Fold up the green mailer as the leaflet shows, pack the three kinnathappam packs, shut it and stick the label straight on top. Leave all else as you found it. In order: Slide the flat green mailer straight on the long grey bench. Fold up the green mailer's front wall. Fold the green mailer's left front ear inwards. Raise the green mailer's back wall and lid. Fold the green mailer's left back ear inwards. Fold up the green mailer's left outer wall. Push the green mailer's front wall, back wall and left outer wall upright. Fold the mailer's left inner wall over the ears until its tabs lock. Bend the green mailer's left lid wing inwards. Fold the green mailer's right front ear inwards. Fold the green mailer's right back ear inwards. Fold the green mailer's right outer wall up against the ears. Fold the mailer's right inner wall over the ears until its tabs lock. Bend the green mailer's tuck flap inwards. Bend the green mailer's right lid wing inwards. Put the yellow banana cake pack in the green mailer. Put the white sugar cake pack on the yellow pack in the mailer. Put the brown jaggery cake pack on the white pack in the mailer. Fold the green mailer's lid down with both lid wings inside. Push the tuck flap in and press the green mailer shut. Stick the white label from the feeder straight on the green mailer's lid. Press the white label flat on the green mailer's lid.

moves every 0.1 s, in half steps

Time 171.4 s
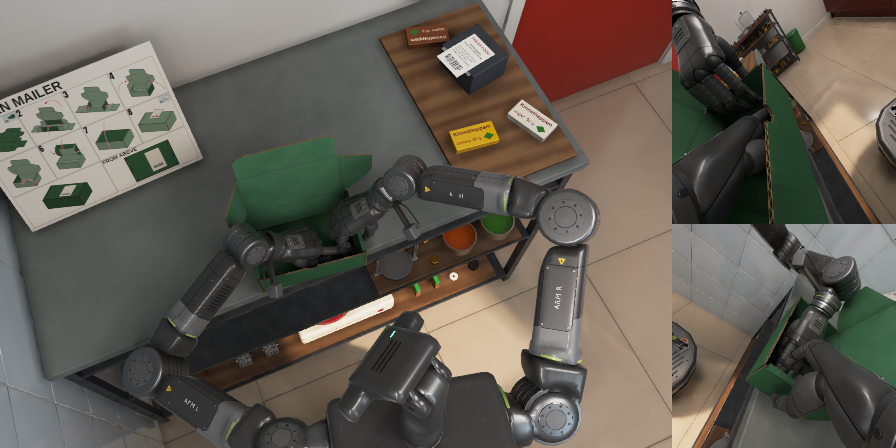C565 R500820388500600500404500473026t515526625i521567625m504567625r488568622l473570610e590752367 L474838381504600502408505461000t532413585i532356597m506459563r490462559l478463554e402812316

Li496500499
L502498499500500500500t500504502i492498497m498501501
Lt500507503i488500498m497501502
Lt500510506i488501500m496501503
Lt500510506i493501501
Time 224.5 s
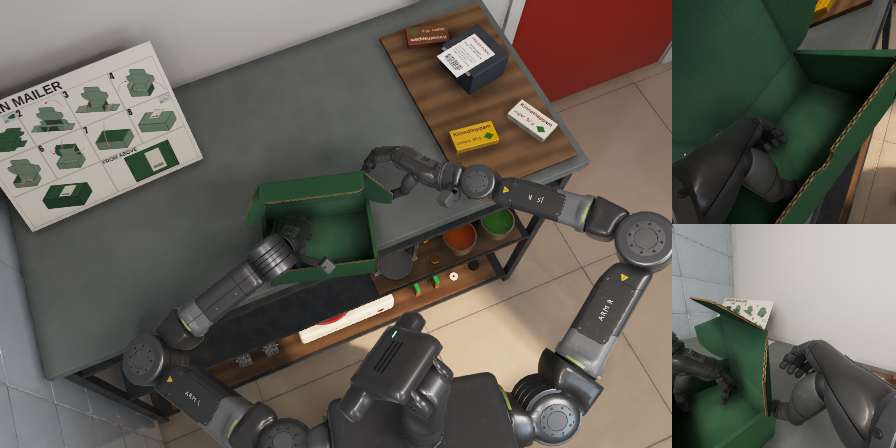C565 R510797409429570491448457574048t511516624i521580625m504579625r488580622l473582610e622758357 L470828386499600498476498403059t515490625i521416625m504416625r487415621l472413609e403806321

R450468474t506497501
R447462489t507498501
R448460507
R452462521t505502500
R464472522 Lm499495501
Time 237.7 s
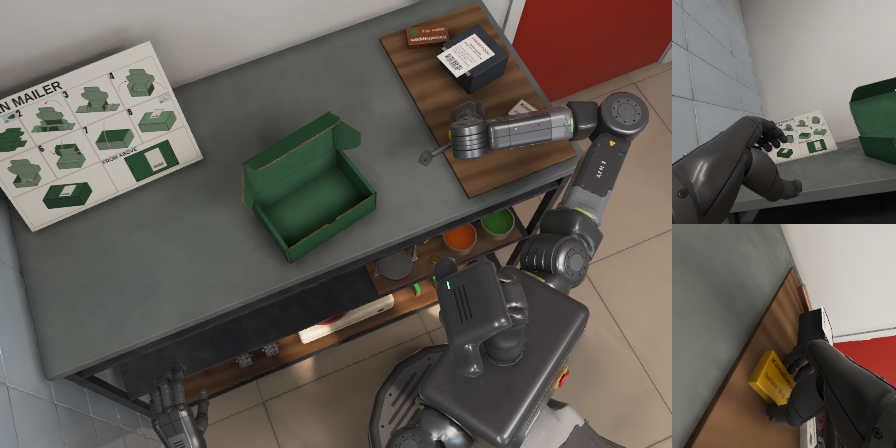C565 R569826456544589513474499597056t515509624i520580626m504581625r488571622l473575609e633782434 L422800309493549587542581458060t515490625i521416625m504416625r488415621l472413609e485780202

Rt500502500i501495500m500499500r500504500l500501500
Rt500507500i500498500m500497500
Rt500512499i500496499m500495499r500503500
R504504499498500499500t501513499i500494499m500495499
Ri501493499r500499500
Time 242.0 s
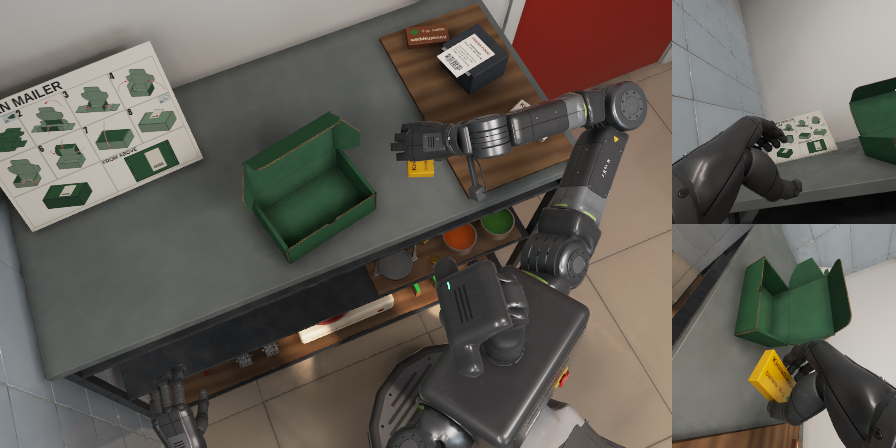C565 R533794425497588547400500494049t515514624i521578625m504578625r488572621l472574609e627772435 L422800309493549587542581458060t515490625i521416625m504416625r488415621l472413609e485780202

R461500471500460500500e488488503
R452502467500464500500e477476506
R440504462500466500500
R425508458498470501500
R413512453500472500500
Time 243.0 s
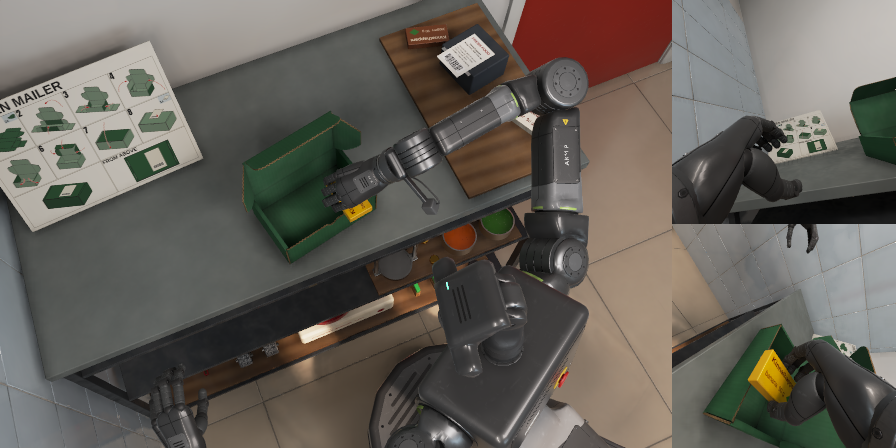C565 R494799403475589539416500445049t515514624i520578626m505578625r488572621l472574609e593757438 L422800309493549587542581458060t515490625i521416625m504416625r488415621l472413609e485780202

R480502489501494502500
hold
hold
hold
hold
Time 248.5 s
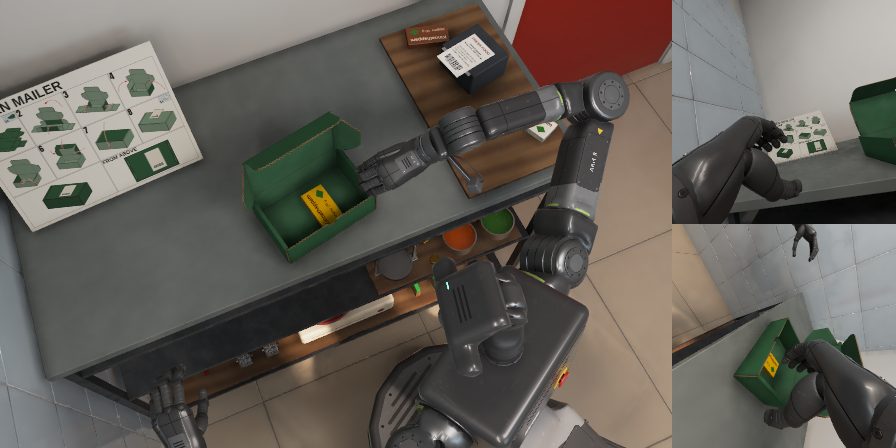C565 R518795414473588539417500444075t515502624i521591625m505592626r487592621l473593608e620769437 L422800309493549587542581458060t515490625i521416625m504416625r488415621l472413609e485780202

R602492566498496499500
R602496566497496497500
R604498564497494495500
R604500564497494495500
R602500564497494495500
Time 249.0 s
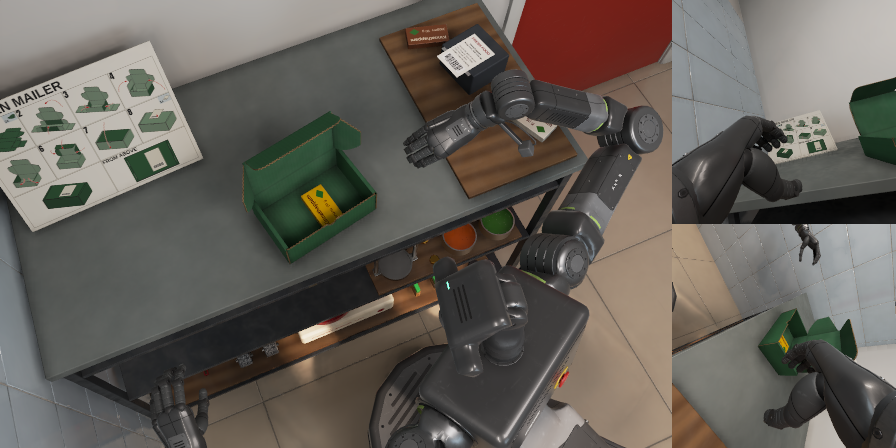C565 R543794429473590535420500440075t515502624i521591625m505592626r487592621l473593608e641787429 L423800309493549587542581458060t515490625i521416625m504416625r488415621l472413609e485780202

R602502564497494495500
R602502564495492495500e531548469
R604502566495492495500
R602500566497494495500
R604502566497494495500
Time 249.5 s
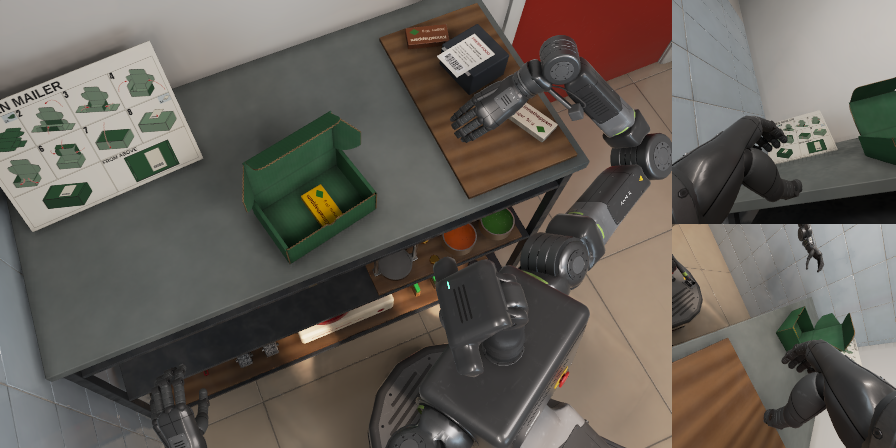C565 R568794444473591530424500435075t515502624i521591625m505592626r487592621l473593608e649798421 L423800309493549587542581458060t515490625i521416625m504416625r488415621l472413609e485780202

R604502564497494495500
R601502562497494495500
R602502564497494495500
R599504563497494495500
R594512558497494495500e508478498
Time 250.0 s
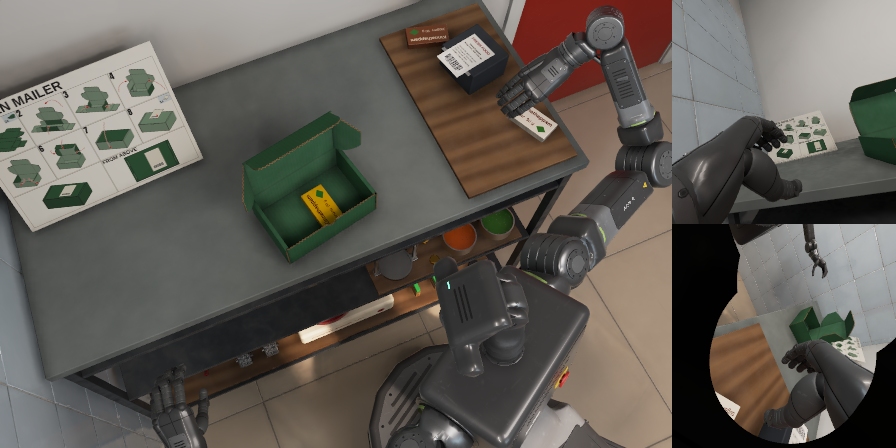C565 R591795458474593526428499431075t515502624i521591625m505592626r487592621l473593608e651799419 L423800309493549587542581458060t515490625i521416625m504416625r488415621l472413609e485780202

R572536545497494495500e519478485
R547554531e523488477
R523542517e516494483
Re507496494
hold
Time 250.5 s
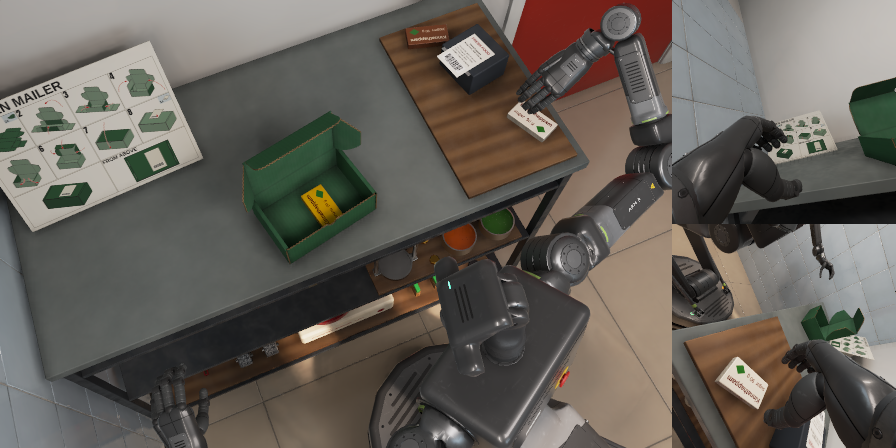C565 R605803466475594524430499428075t515502624i521591625m505592626r487592621l473593608e655797415 L423800309493549587542581458060t515490625i521416625m504416625r488415621l472413609e485780202

hold
hold
hold
R506536498508500508500
R512568497514500515500e539526444
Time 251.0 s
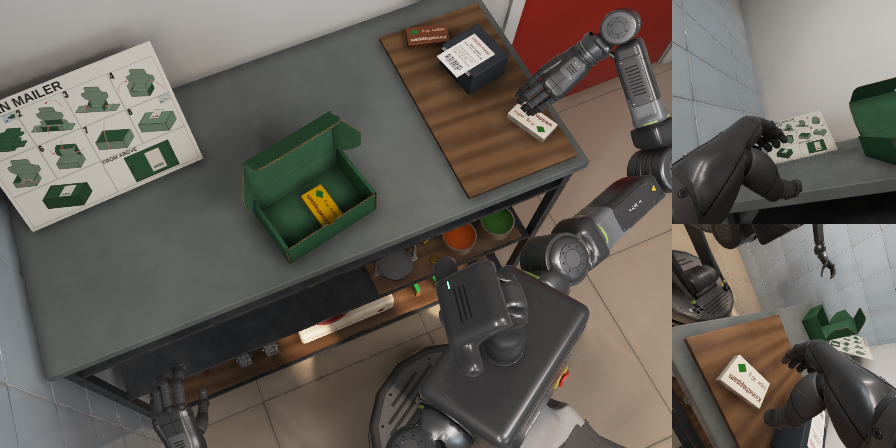C565 R605805466473593525430500428075t515502624i521591625m505592626r487592621l473593608e656798414 L423800309493549587542581458060t515490625i521416625m504416625r488415621l472413609e485780202

R515578496514500515500
R510564497511498511500
R504552499
R500544500
R498542501
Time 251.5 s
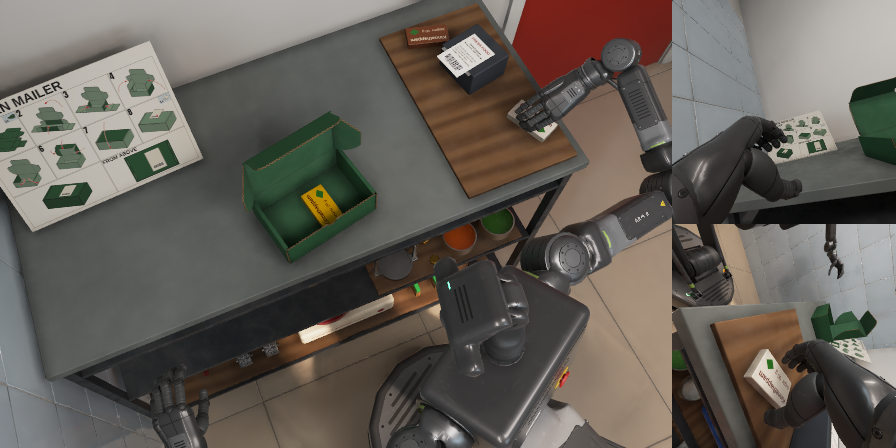C565 R607821465466588532431500428075t515502624i521591625m505592626r487592621l473593608e662803404 L423800309493549587542581458060t515490625i521416625m504416625r488415621l472413609e485780202

R498538501
R500524500
hold
R498504501
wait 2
R494502502t500506500i501495500m499495500r500494500l500491501
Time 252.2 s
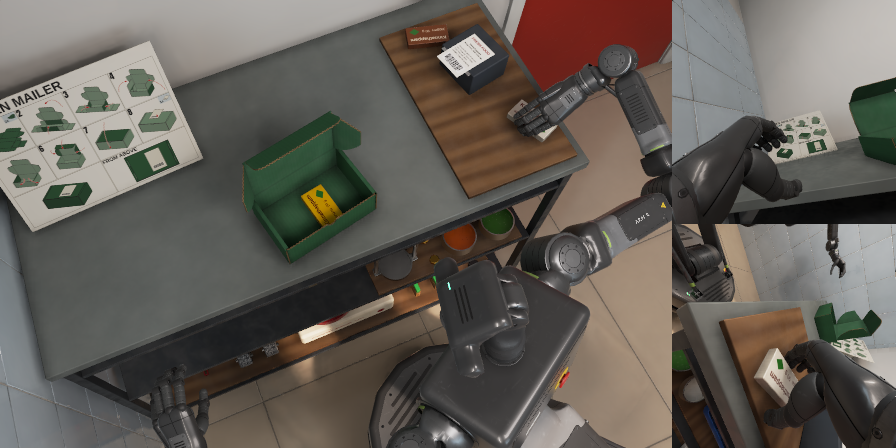C565 R607826465465588532431499428074t515502624i520591625m504592626r487592621l473593608e663803402 L423800309493549587542581458060t515490625i521416625m504416625r488415621l472413609e485780202

R491502498t500512500i501489500m499489500r500489500l500485501
R489500497t500512500i501488500m500488500r500488500l500486501
R489502499t500511500i500487500m500488500r500488500l500488500
R492502502t500510500i500488500m500487500r500488500l500495500
Rt500498500i500488500m500500499r500495500l500496500
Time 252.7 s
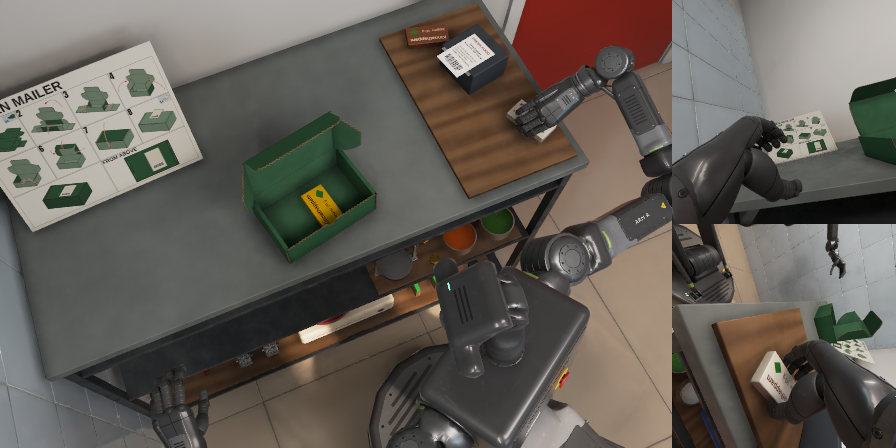C565 R605826464465588532431499428052t515513625i521581625m504579626r487575622l473573609e663803402 L423800309493549587542581458060t515490625i521416625m504416625r488415621l472413609e485780202

Rt500499500i500492500m500498499l500502500
Rt500505500i500500499m501497499
Rt500511499i500499499m500496499
Rt501514498i500497499m500496499
Ri500495500m500495499
R499496502i500493500m500492499r500498500l500499500
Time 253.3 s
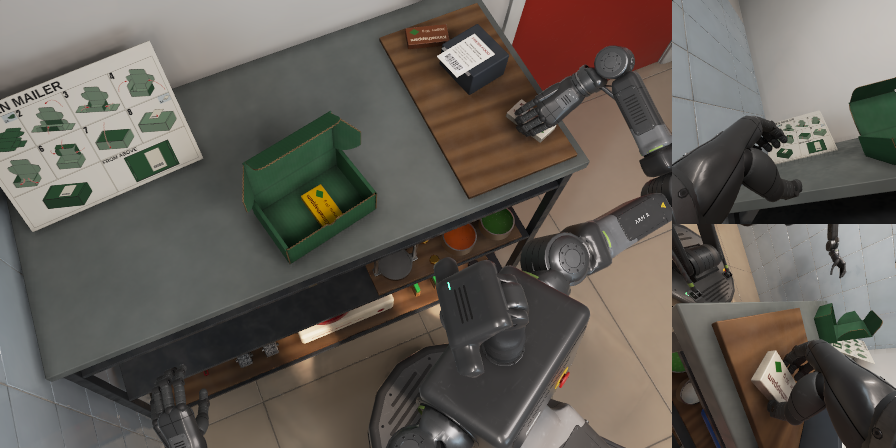C565 R605826464465588532431499428050t516515624i521581625m504580626r487574622l473575609e663803402 L423800309493549587542581458060t515490625i521416625m504416625r488415621l472413609e485780202

R497474503t500510499
R491448498502502499500
R463440479505504505500e498506501
R433450460511506510500t499512499m501494499
R414462448511508511500
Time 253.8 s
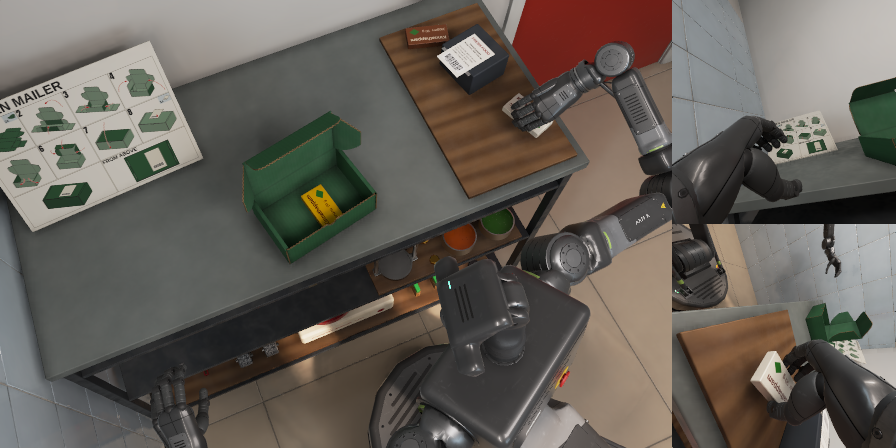C565 R599816461464586536429500429050t516513624i521579625m504578626r488572622l472574609e663804402 L423800309493549587542581458060t515490625i521416625m504416625r488415621l472413609e485780202

R407468446511508510500
R405470444506506507500
R405470446503506503500e492496517
R403470445499506502500
R403470447496504499500
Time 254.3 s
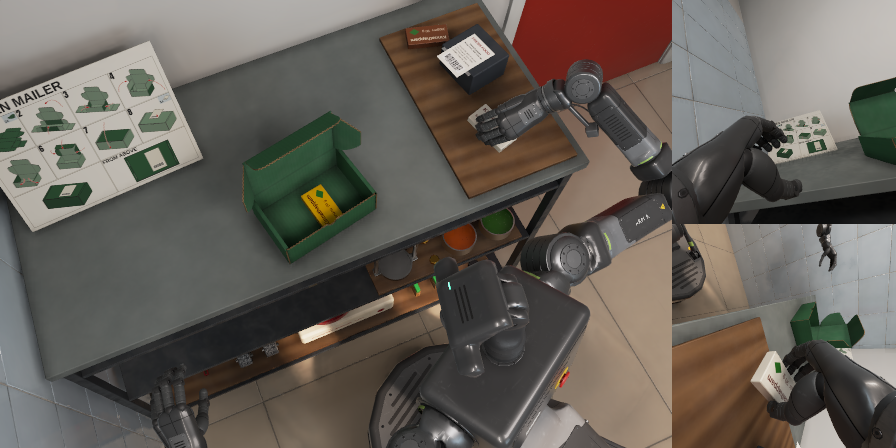C565 R578809449463582543425500434050t516514624i521579625m504578626r488572622l472574609e662803404 L423800309493549587542581458060t515490625i521416625m504416625r488415621l472413609e485780202

R403472447495504497500
R405472446495504497500
R405472446495506497500
R405470446495506497500
R403470447495504497500
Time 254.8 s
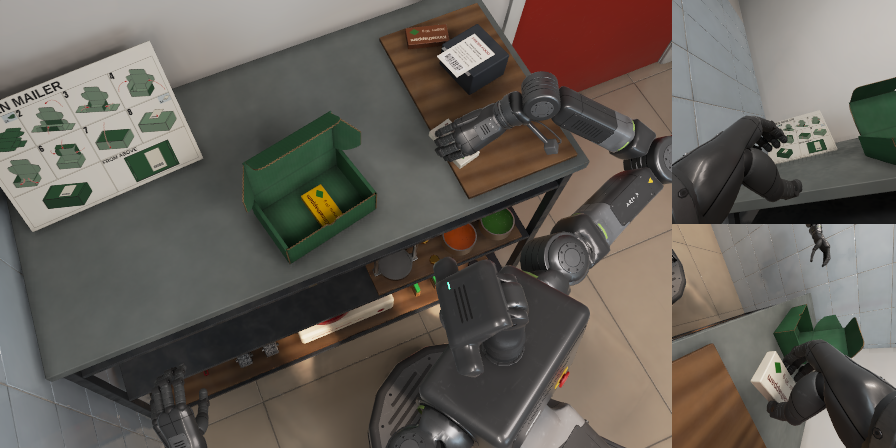C565 R552802434468585541422500438050t516514624i521579625m504578626r488572622l472574609e652793419 L423800309493549587542581458060t515490625i521416625m504416625r488415621l472413609e485780202

R403470447495504497500
R406472448495504497500
R405476446495504497500
R405482446496504499500e402450551
R404490449496504499500e401446541
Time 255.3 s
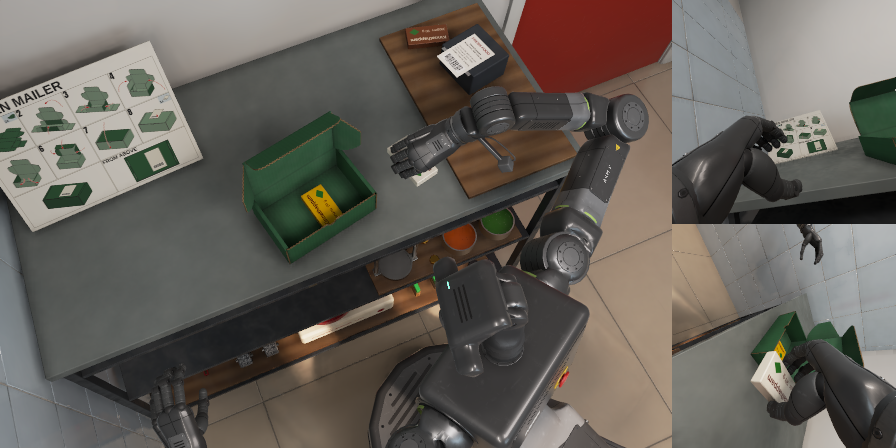C565 R531796422471588539420500440050t516514624i521579625m504578626r488572622l472574609e629781435 L422800309493549587542581458060t515490625i521416625m504416625r488415621l472413609e485780202

R404498451498504501500
R404506451500504500500
R404510449
R404514449
R404514451499502502500
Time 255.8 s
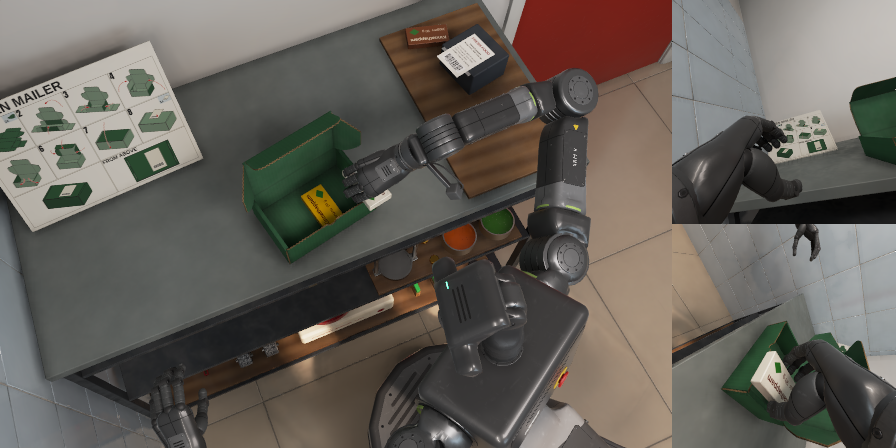C565 R504798408473588538418500442050t515514624i521579625m504578626r488572622l472574609e602770442 L422800309493549587542581458060t515490625i521416625m504416625r488415621l472413609e485780202

R409512454e394474497
R440508470501502502500
hold
hold
hold
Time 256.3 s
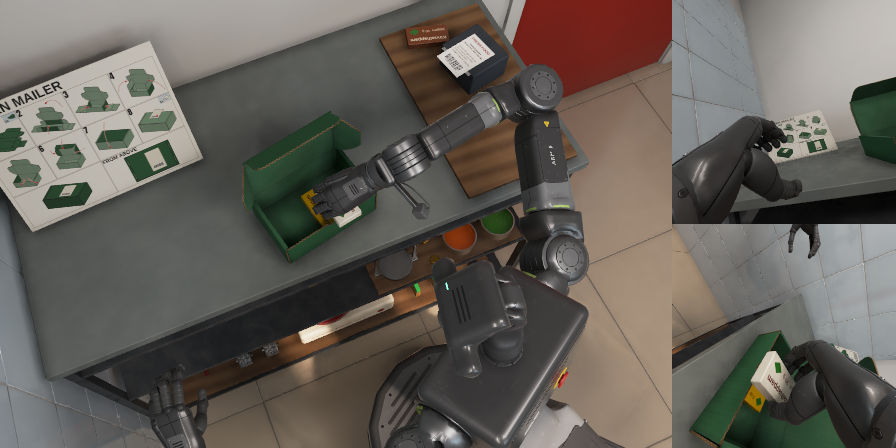C565 R491800401473588539418500443050t515514624i521579625m504578626r488572622l472574609e587766441 L422801309493549587542581458060t515490625i521416625m504416625r488415621l472413609e485780202

hold
hold
hold
R504496499
R504496501
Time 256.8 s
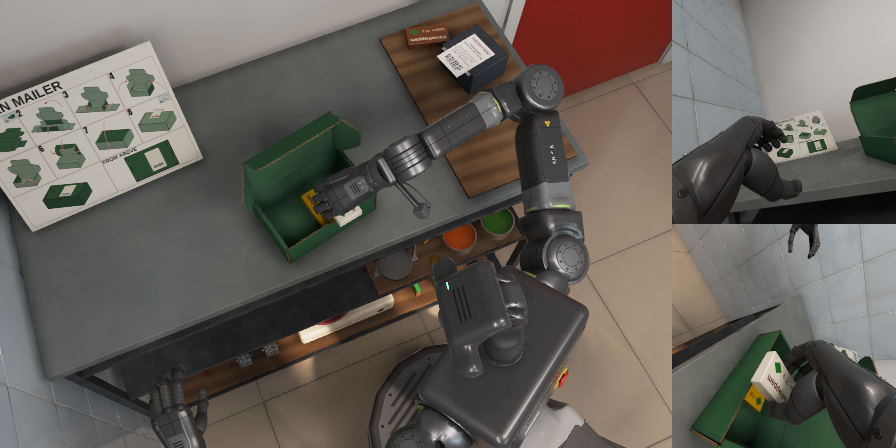C565 R491800401473588539418500443050t515514624i521579625m504578626r488572622l472574609e587767441 L422800309493549587542581458060t515490625i521416625m504416625r488415621l472413609e485780202

hold
hold
R473510530
R447528557
R448560555
R469582533e485536506
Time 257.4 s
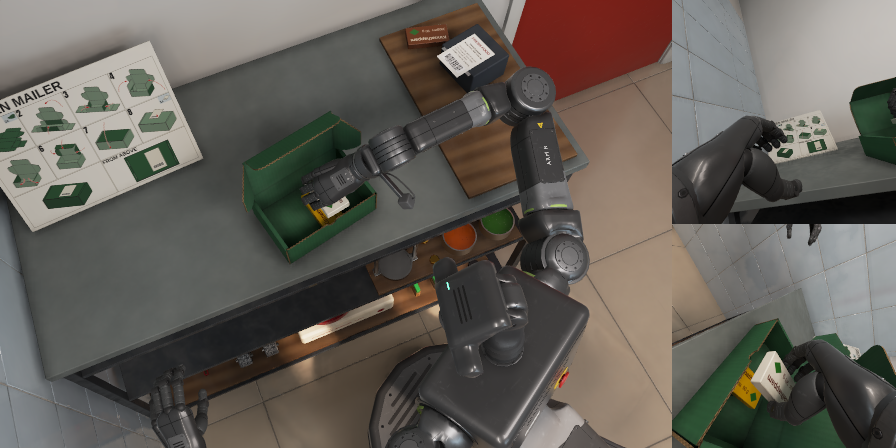C565 R484805409473588539418500443050t515514624i521579625m504578626r487572622l472574609e584771442 L422801309493549587542581458060t515490625i521416625m504416625r488415621l472413609e485780202

R489588513500500500500e493534506
R499578504e500532506
R504556501e501526504
R504538499e499520502
R502516499e498508501
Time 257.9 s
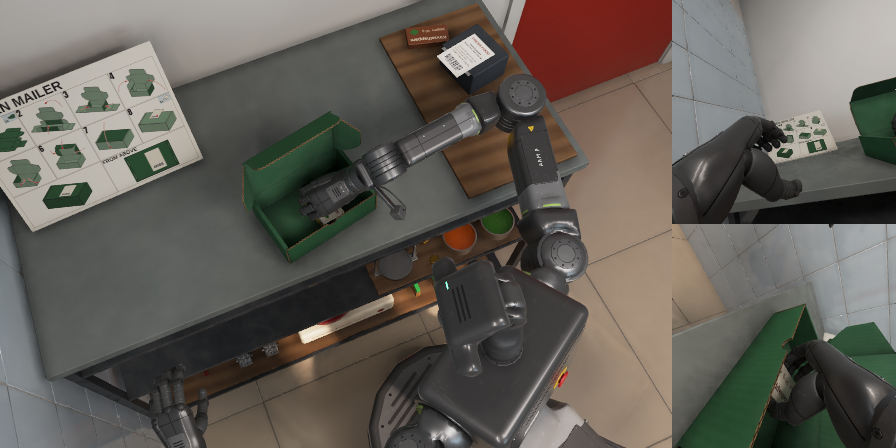C565 R482823411474588539417500444050t515514624i521579625m504578626r488572622l472574609e583778443 L422800309493549587542581458060t515490625i521416625m504416625r488415621l472413609e485780202

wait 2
Rt500510499i500496500m500496499
Rt500503500i500499500m500498500
Rt500499500i500501500m500501500r500501500l500501500
Rt500499500i500501500m500501500r500502500l500502500
Rt500498500i500502500m500502500r500503500l500503500
Rt500498500i500502500m500502500r500504500l500503500
Rt500495500i500505500m500506500r500509500l500507500
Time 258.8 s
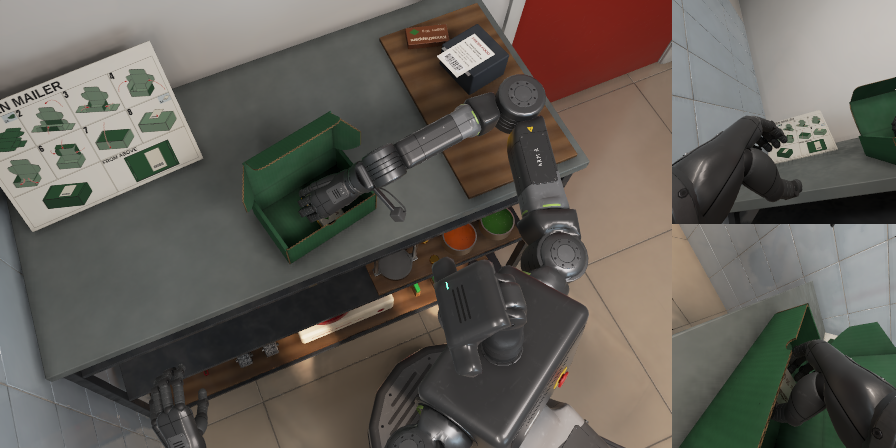C565 R482824411474588539417500444055t515511624i521581625m504581626r487574621l472577609e583778443 L422800309493549587542581458060t515490625i521416625m504416625r488415621l472413609e485780202

Rt500491500i500510500m500511500r500519500l501512500
Rm500510499l501512499
Rm500506499
Rl500504499
hold
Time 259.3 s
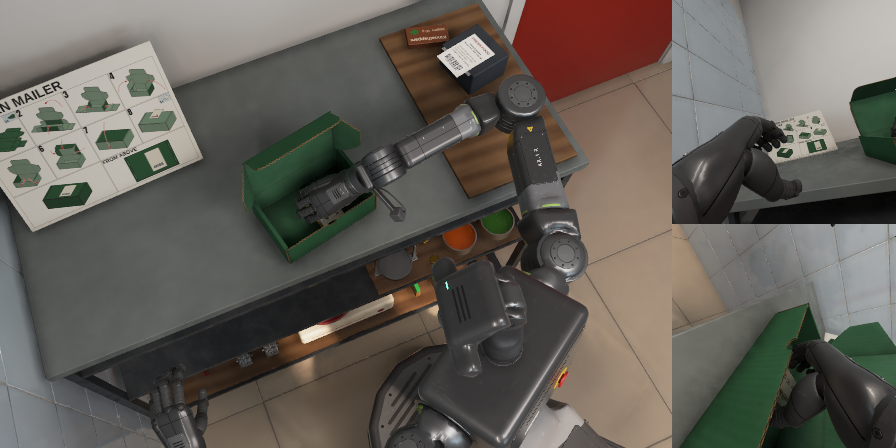C565 R482824411474588539418500443074t515502625i521591625m504592625r487592621l474589609e583778443 L422800309493549587542581458060t515490625i521416625m504416625r488415621l472413609e485780202

hold
hold
R504492501
R504454499
R506412498
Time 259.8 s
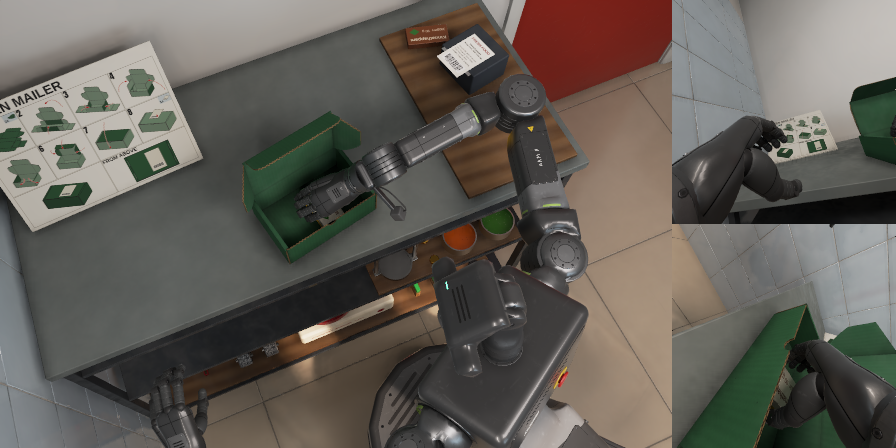C565 R482823411474588539418500443075t515502624i521591625m504592625r487592621l473593608e583777443 L422801309493549587542581458060t515490625i521416625m504416625r488415621l472413609e485780202

R516392490
R530402482m500499500e519452493
R558426470
R583448463
R599468476
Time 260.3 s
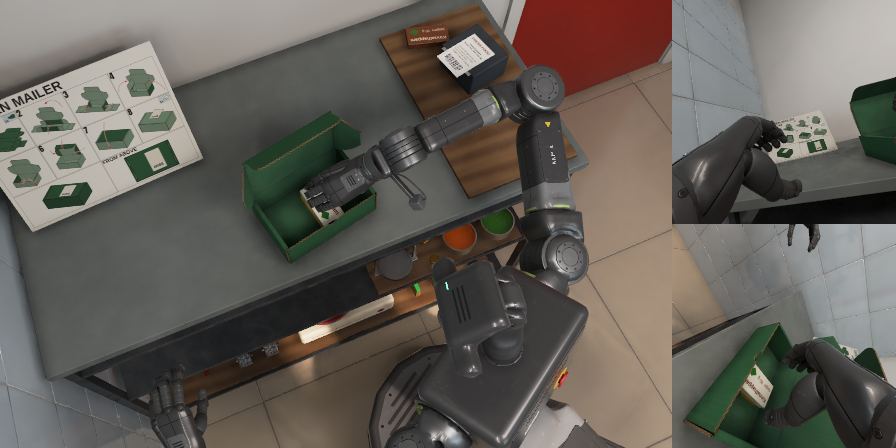C565 R492800405473588539418500443074t515502624i521591625m504591625r487592621l473593608e590768441 L422801309493549587542581458060t515490625i521416625m504416625r488415621l472413609e485780202

R602474502
R601480531
R601484552
R597488563500502500500
R592488567498506501500
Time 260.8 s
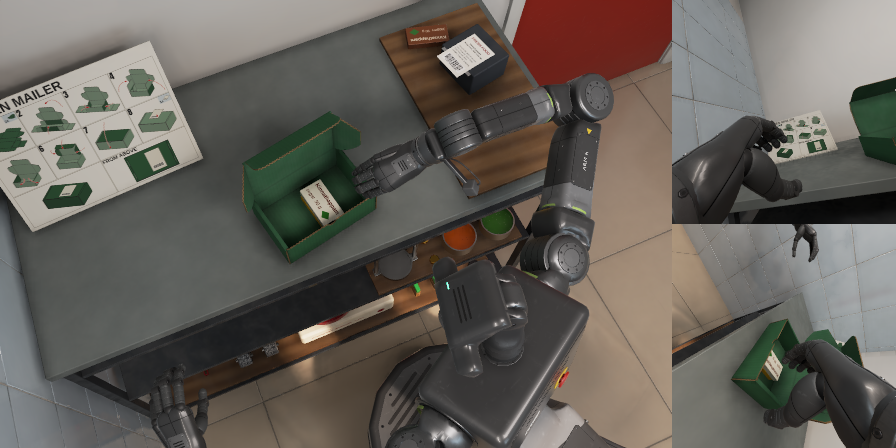C565 R514796411473588539418500443074t515502624i521591625m504591625r487592621l473593608e616774440 L422800309493549587542581458060t515490625i521416625m504416625r488415621l472413609e485780202

R579490566496514501500
R567494567496522499500
R553496567496530499500
R545498567494536502500
R536498567495540503500
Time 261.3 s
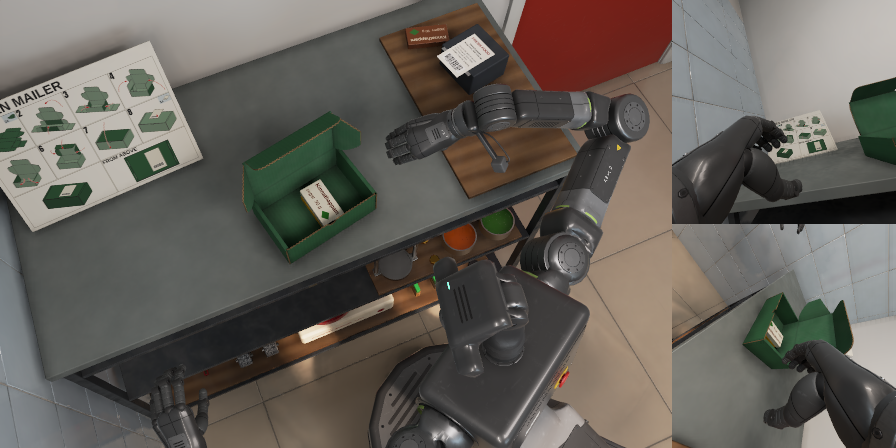C565 R533794429480589540408497461074t515502624i521591625m504591625r487592621l473593608e633782433 L422800309493549587542581458060t515490625i521416625m504416625r488415621l472413609e485780202

R532500568495540503500
R527500570494540502500
R521500571492540502500
R513498573493540504500
R509498574495540503500
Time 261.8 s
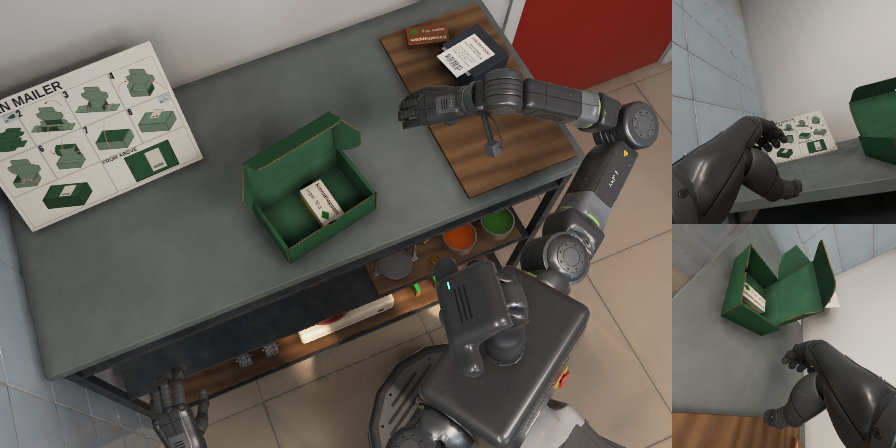C565 R539794445490591540401493492074t515502624i521591625m504591625r487592621l473593608e637784431 L423800309493549587542581458060t515490625i521416625m504416625r488415621l472413609e485780202

R505500575494540502500
R506500577494540502500
R504500578495540503500
R504498578495540503500
R503498576495540503500e480486509 Le502500499
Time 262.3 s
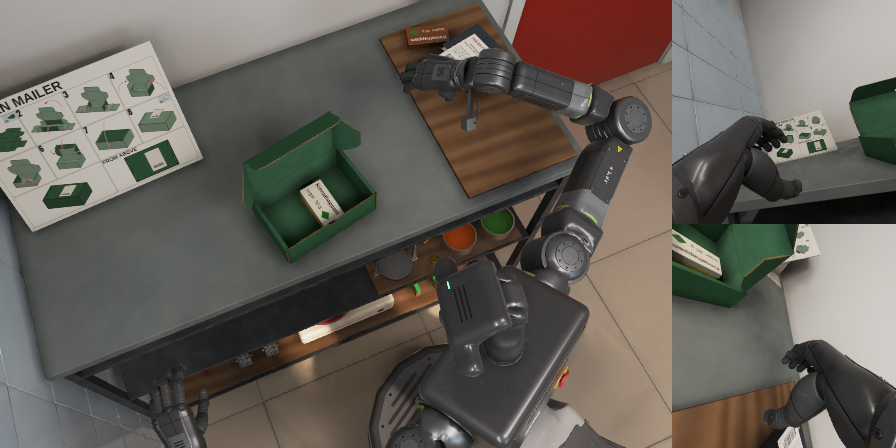C565 R541795464501593536404491527074t515502624i521591625m504591625r487592621l473593608e633783434 L422800309493549587542581458060t515490625i521416625m504416625r488415621l472413609e485780202

R505498575495540503500
R506496577495540503500
R506498577495540503500
R506500577495540503500
R505500575494540502500
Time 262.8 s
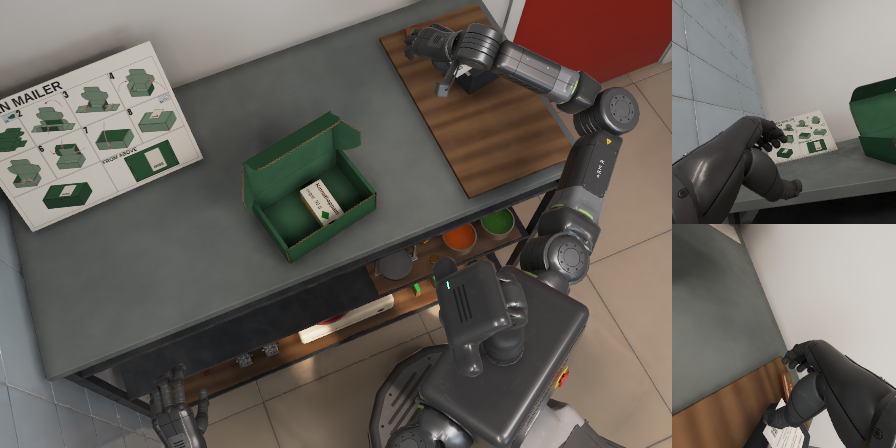C565 R542795484511596527421491561074t515502624i521591625m504591625r487592621l473593608e626780437 L422800309493549587542581458060t515490625i521416625m504416625r488415621l472413609e485780202

R506500577494540502500
R506498577495540503500
R506498577495540503500
R506498577495540503500
R506498577497540503500e445478512
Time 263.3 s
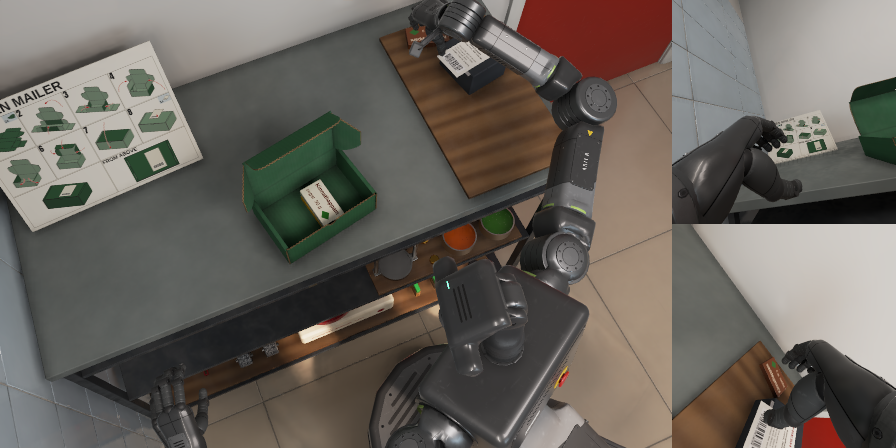C565 R544795503516597517447494585074t515502624i521591625m504591625r487592621l473593608e614776440 L422800309493549587542581458060t515490625i521416625m504416625r488415621l472413609e485780202

R508498577497540503500e439478512
R506498577495538503500e428478511
R506500577494538502500e417478507
R505498575494538502500
R506500569497536503500
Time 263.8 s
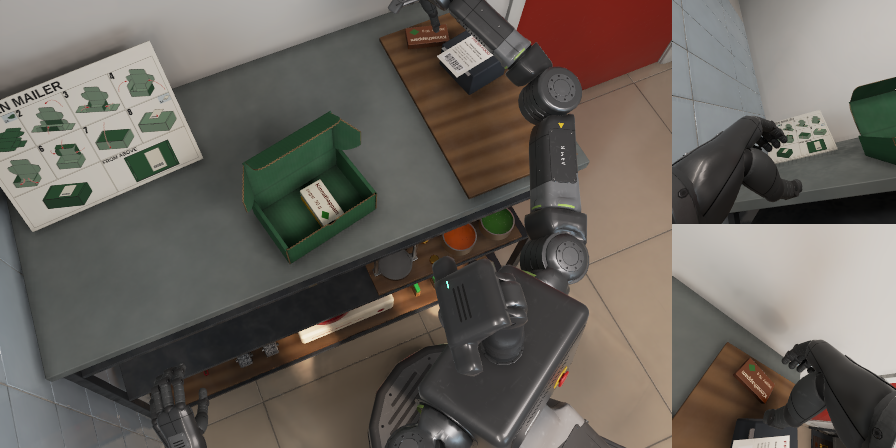C565 R545795522518598505478499598074t515502624i521591625m504591625r487592621l473593608e595771442 L422800309493549587542581458060t515490625i521416625m504416625r488415621l472413609e485780202

R506524552499528502500
R506548538499520502500
R506544521500510500500
R503522510
hold
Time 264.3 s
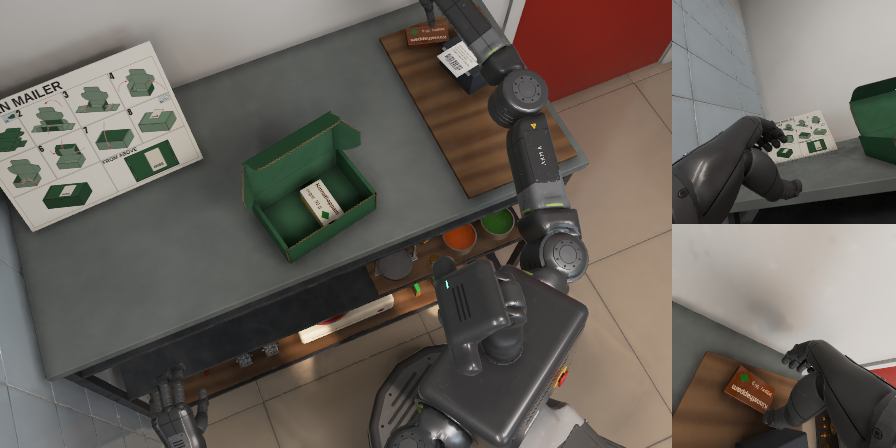C565 R546803531517598501494501600074t515502624i521591625m504591625r487592621l473593608e582772442 L422800309493549587542581458060t515490625i521416625m504416625r488415621l472413609e485780202

hold
hold
hold
R503530497501500487500
R505558495502500477500
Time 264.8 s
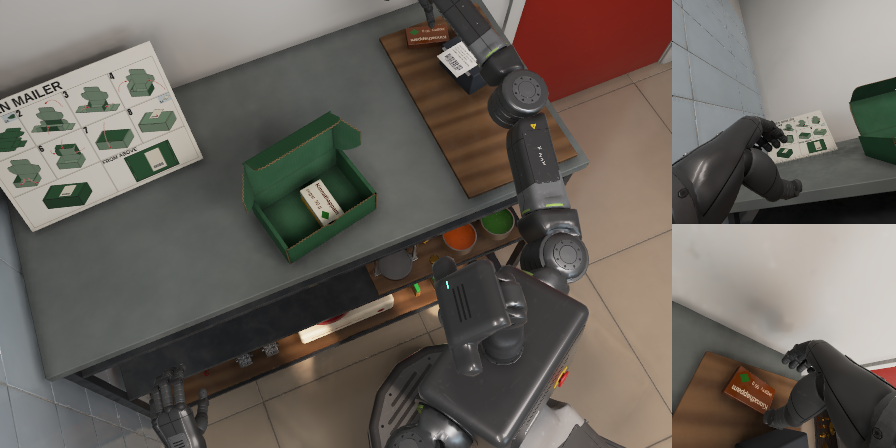C565 R546805531520598501493500600074t515502624i521591625m504591625r487592621l473593608e582773442 L422800309493549587542581458060t515490625i521416625m504416625r488415621l472413609e485780202

R504572493501500473500
R503564495501500481500
R503554497501500489500
R504548499
R501542498
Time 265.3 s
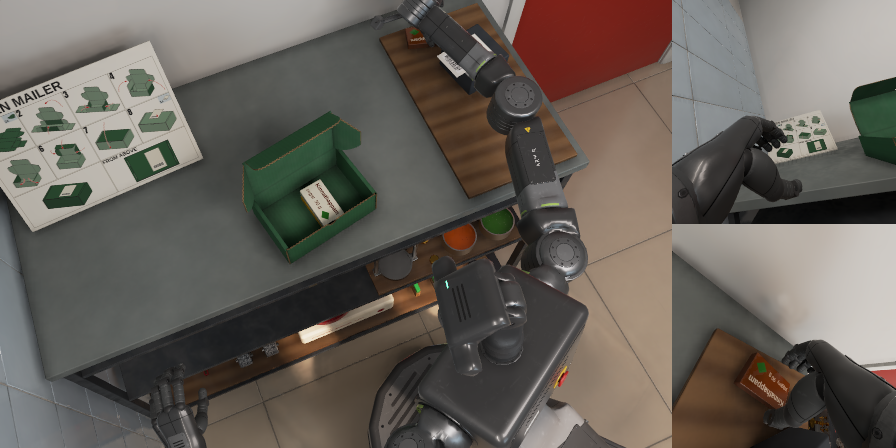C565 R547820530534594502493500600074t515502624i521591625m504591625r487592621l473593608e582780443 L422800309493549587542581458060t515490625i521416625m504416625r488415621l472413609e485780202

R501540498
R501526498
R502508499
hold
Ri501500500
hold
